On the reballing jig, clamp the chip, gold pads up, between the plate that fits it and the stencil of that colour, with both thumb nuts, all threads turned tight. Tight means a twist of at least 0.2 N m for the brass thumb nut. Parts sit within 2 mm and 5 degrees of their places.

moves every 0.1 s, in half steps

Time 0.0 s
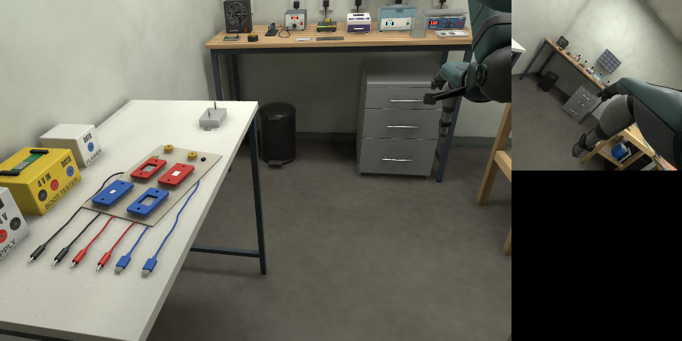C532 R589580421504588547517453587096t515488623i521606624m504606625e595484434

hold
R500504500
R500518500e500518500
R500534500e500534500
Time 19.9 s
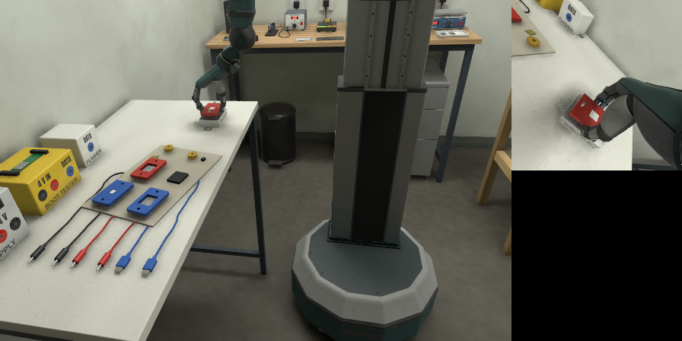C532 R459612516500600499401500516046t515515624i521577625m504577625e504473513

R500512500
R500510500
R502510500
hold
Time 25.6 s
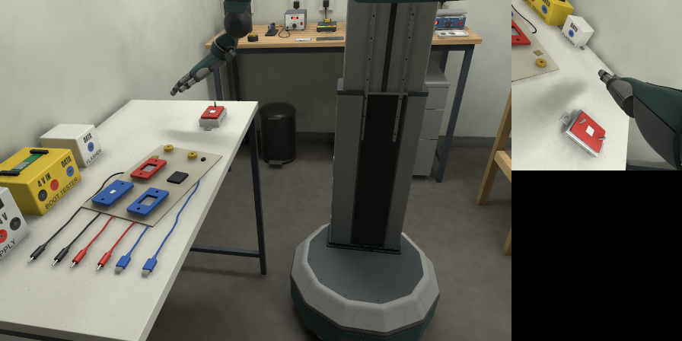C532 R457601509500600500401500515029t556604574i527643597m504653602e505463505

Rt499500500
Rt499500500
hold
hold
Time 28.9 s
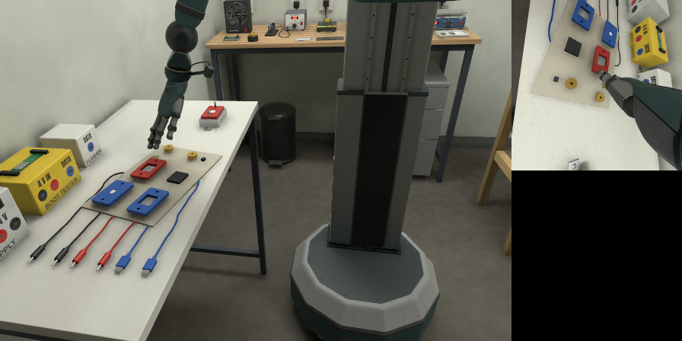C532 R446608474523590536426540446029t556604574i527643597m504653602e502475481

R491520503503488494500
R496524501503494496500
R498524502
R500518500
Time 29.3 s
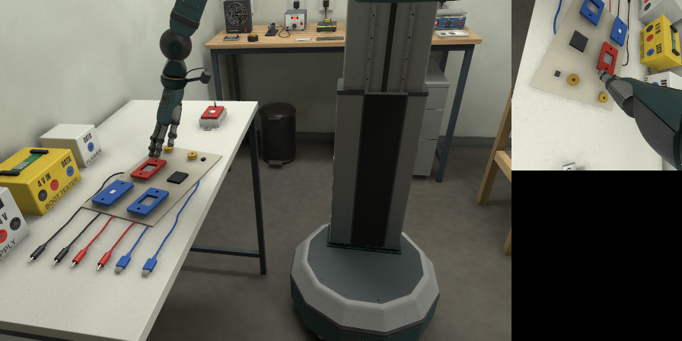C532 R445612475524589539431544442029t556604574i527643597m504653602e501481481

R500508500
hold
hold
hold
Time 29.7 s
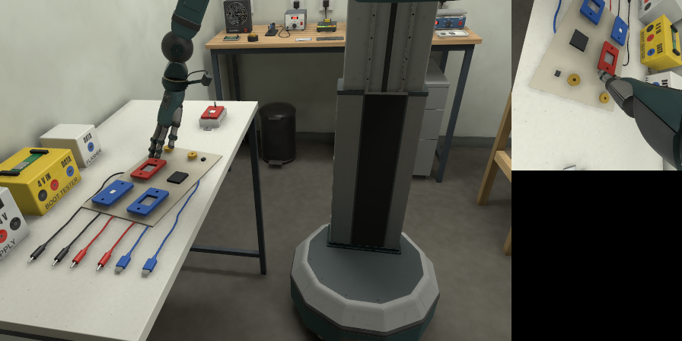C532 R445613475522589539430543443029t556604574i527643597m504653602e501481481

Rm501500500
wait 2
Rm502500500
R502502502500502498500
R507502497498508498500
R514504492496516497500
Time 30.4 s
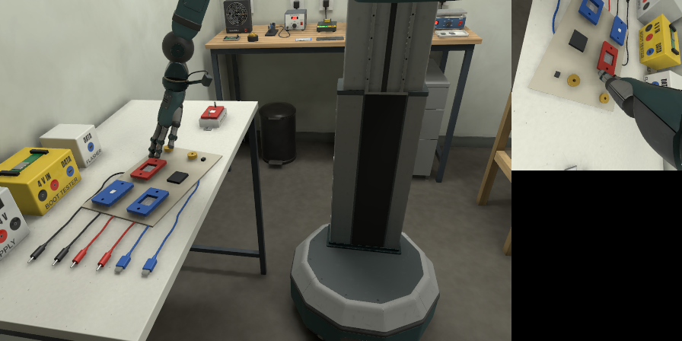C532 R445613474523590538429542444029t556604574i527643597m504653602e501481481

R519504485492526497500
R524504480492534497500m502500501
R525502476491536494500
R523502474491536496500
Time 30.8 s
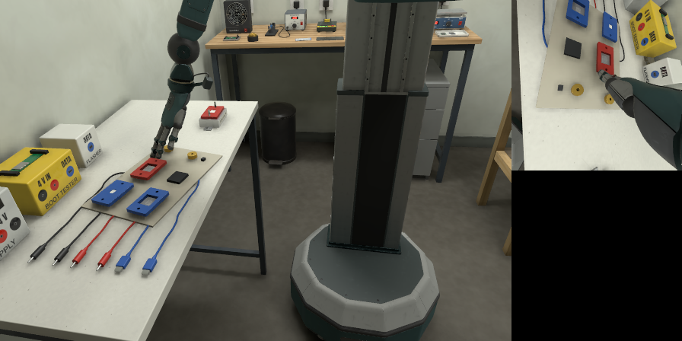C532 R449614471530591528419540456031t556604574i527643597m504656599e501479479

R521502473491536496500m502497503
R521502473491536496500m501496505
R519500473491536496500m501497504
R515500472491536496500m500498502
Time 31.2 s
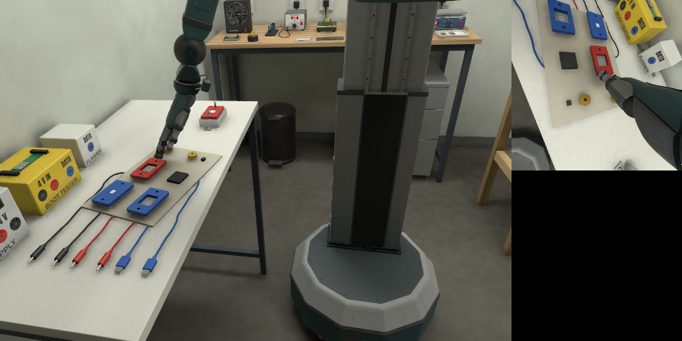C532 R454614464538592510410539479030t556604574i527643597m505655601e502477477

R513500472491536496500m500496504
R511500472491536496500m500498501
R511500472491536494500
R509502471491536494500m499501498
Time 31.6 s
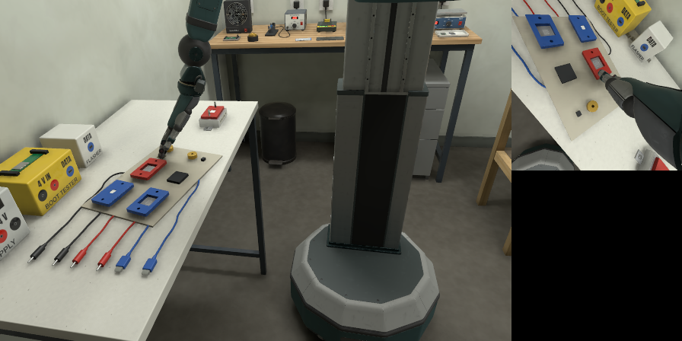C532 R456613457539592493408539500028t556604574i527643597m506652605e503476474

R507500471491536494500m499501497
R505500470491536494500m499501497
R505500470491536494500m499501497
R505498472491534494500m498500497
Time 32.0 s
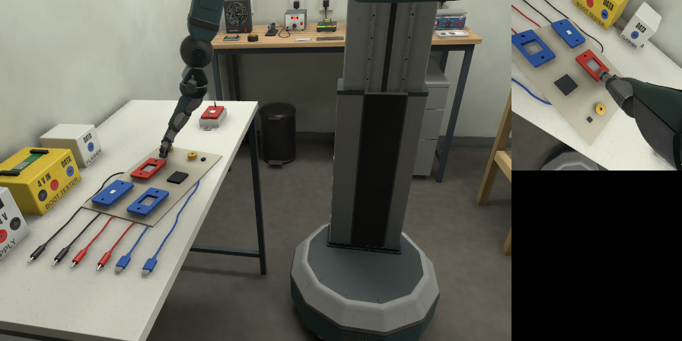C532 R457612451536590476412541521029t556604574i527643597m506653603e504475472

R504498476493530495500
R501500482495522495500m498497501
R500500490496512497500m498500498
R501496494m499499500
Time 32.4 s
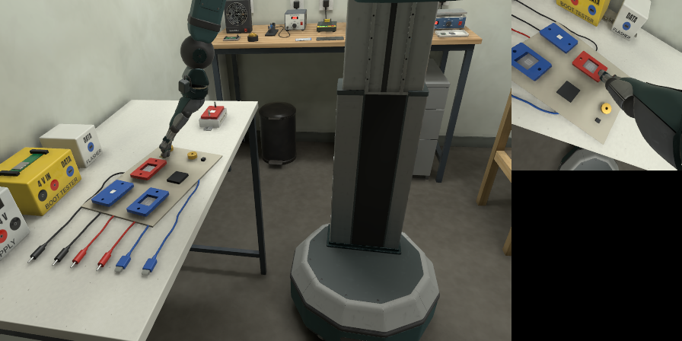C532 R457612448533588466417544534029t556604574i527643597m505654600e504475470

R501482496500500498500m499503496
R500464498m500501500
R500462502501494504500m501500503
R497470506503486509500m501500502
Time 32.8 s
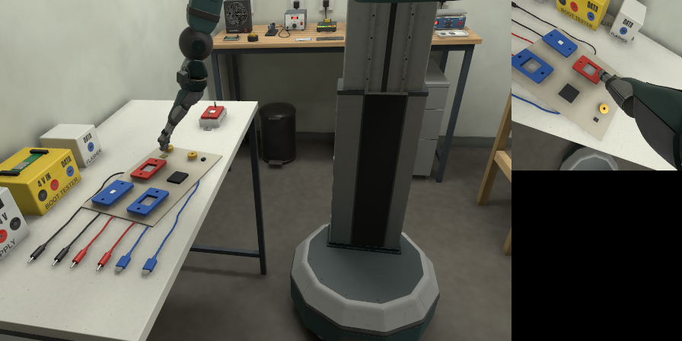C532 R457607448534588467417544533030t556604574i527643597m504655598e505470471

R496484511503478515500m501498504
R493494515505472519500m500499502
R491500517507470519500
R489500516507472519500
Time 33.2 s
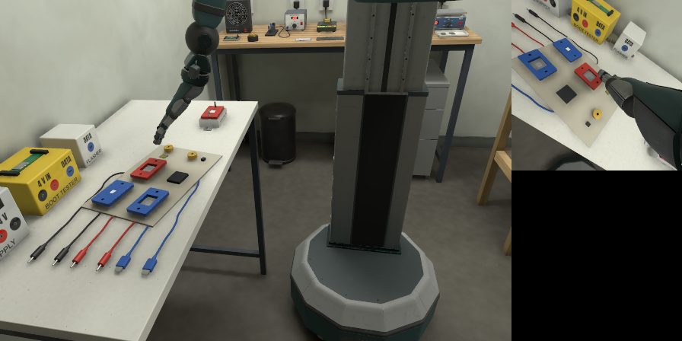C532 R455604451528593476407532517030t556604574i527643597m504654602e505468472

R487502518508472522500
R485502518510472522500m500500499
R483502517510472522500
R483502517513474521500m500500499
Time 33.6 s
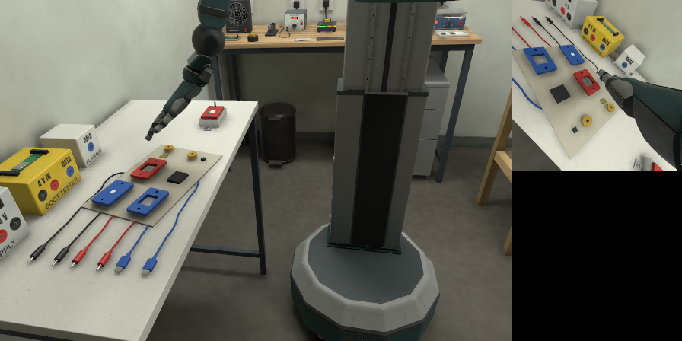C532 R451605455516598487401516499029t556604574i527643597m504653602e505468474

R480502519513474521500
R479502517513476521500m500500501
R481500513511480518500
R486500510508486514500
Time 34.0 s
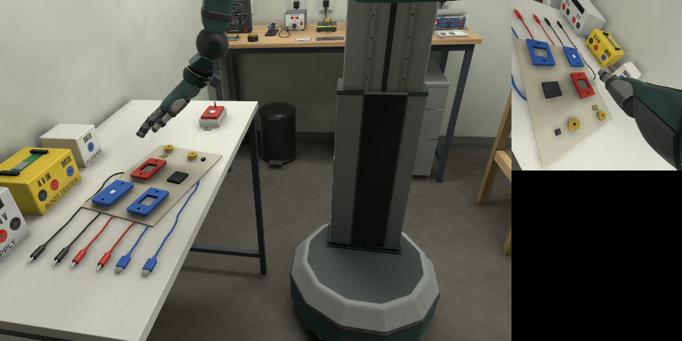C532 R447605459503600498402503482030t556604574i527643597m504654601e504470476

R493500507505494507500
R497500504502498502500m500501499
hold
Rm500501498
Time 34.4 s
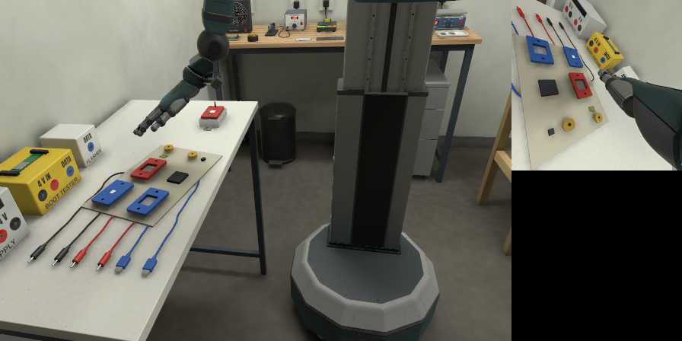C532 R446605460500600500402500479030t556604574i527643597m504655601e504470476

hold
hold
R505502507505496495500m500501498
R510504514510490488500m500501498
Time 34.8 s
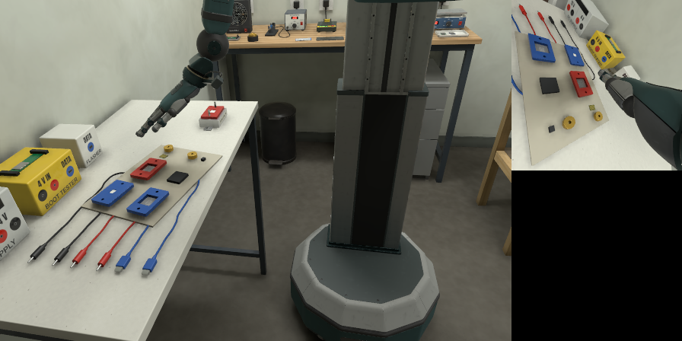C532 R447605461503600502403503477029t556604574i527643597m504652605e504470476

R515506521516484480500m500502497
R518508524518480477500
R518508526519478475500m500503496
R513508527517478475500
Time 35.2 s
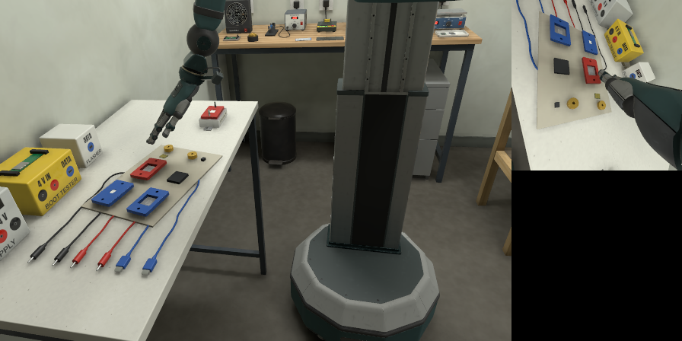C532 R451607467518597517409523465028t556604574i527643597m504651605e504470478

R512508526515478474500
R510508524513478474500
R509512520510482479500
R506516513506488487500
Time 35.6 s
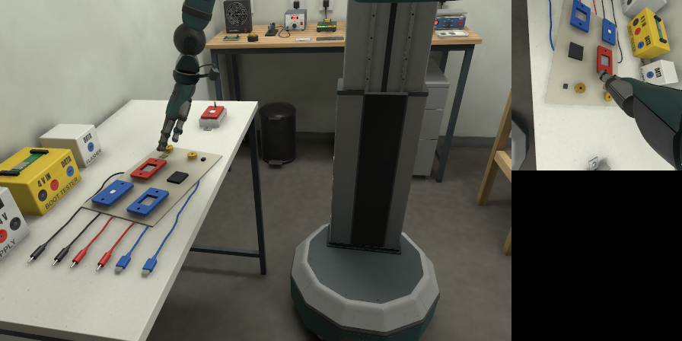C532 R453609472530591529420540456028t556604574i527643597m504651606e502473480

R503522507503494492500
R502524502
R498518500
R500510500m500503497
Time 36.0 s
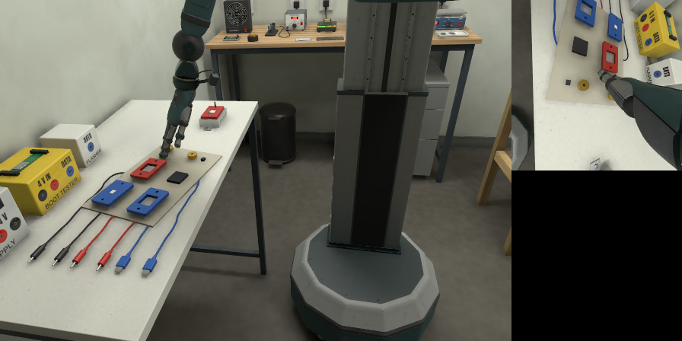C532 R453613472531590530421542454028t556604574i527643597m504651605e502477480

hold
Rm500503496
Rm501502497
Rm501503495
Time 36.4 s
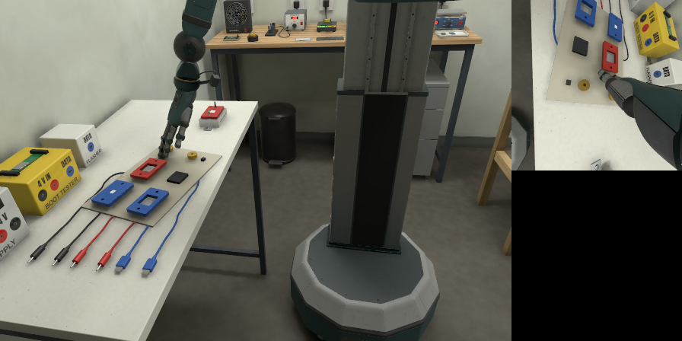C532 R453613472530591530421541454030t556604574i527643597m504654601e502477480

Rm501501497
hold
Rm500500499
Rm500499501
hold
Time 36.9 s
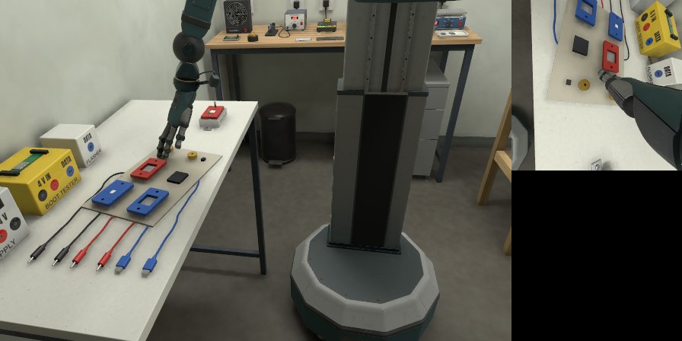C532 R453613472531590530422542455030t556604574i527643597m504655598e501477480

R500502502m500498502
R502502498498504500500m500498503
R508502491496514499500
R515502484494524497500m500497504
R520502477492530497500
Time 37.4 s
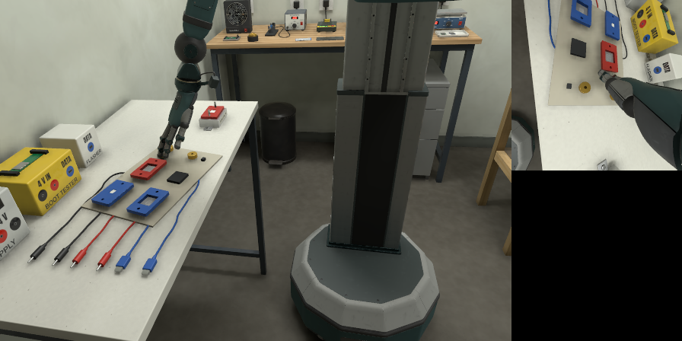C532 R455614470534591524418541461030t556604574i527643597m504655598e502477479

R523502474491534496500m500497504
R523502474491538496500m501497505
R521502471491538496500m501497505
R517500471491538496500
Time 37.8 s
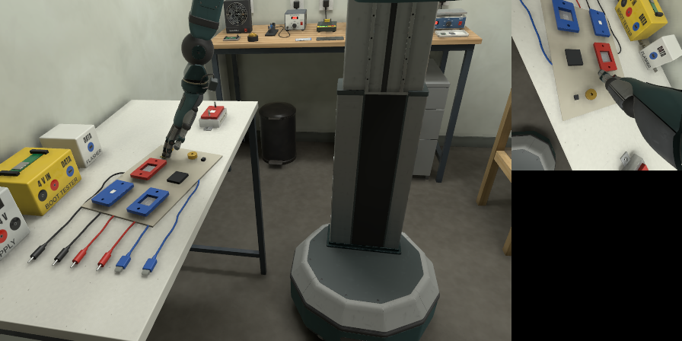C532 R459614464539592508410540481030t556604574i527643597m505655600e503475476

R515500470491536496500m500495506
R514500470491536496500
R512500470491538494500
R510500469491538494500m500497503
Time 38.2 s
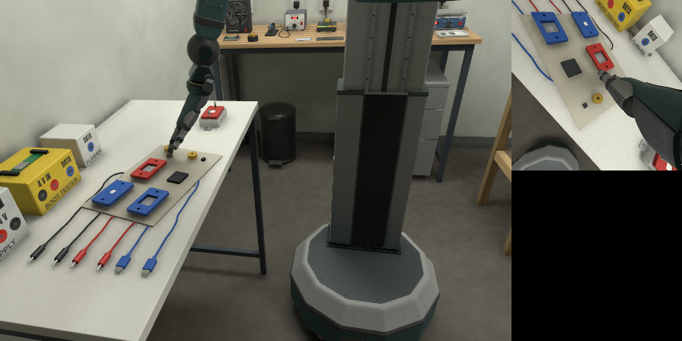C532 R462613458540591493408540500029t556604574i527643597m505653602e503474474

R510500469491538494500
R508500469491536494500
R506498469491538494500m499497503
R503498470491538494500
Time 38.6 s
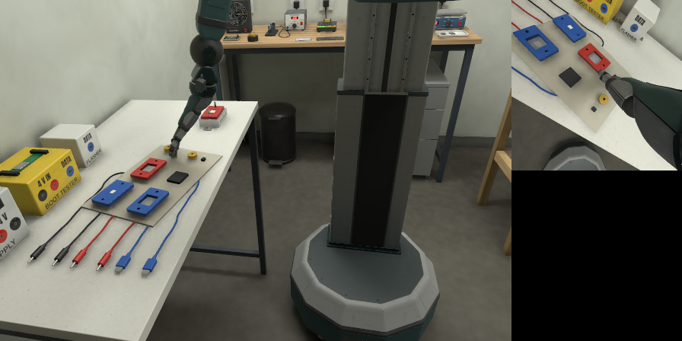C532 R463612451537589473413543525029t556604574i527643597m505653602e504473471

R503500474493534495500
R502500478495526495500m498497503
R503500482497518495500
Rm497496505
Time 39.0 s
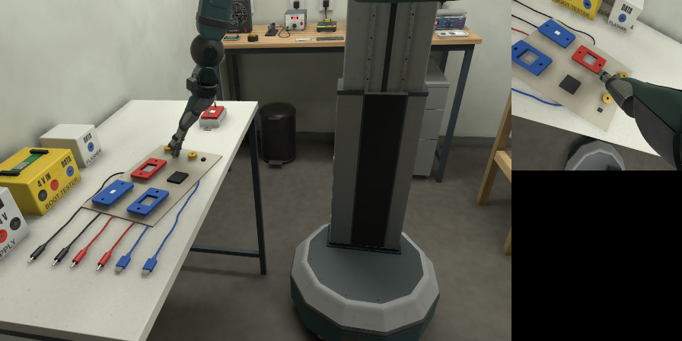C532 R462611447532587462420546539030t556604574i527643597m506654601e505473469

R503492492m496496505
R503476492
R503464494500498500500
R502466500501492504500m501502498
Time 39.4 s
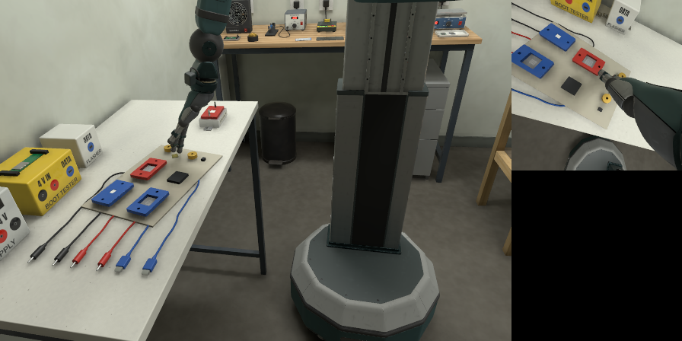C532 R463607446532587462420546539028t556604574i527643597m502650606e506469469

R501476508503484509500m502503497
R498488512503476515500m502503497
R496496513505472517500
R495500515507470518500m500500499
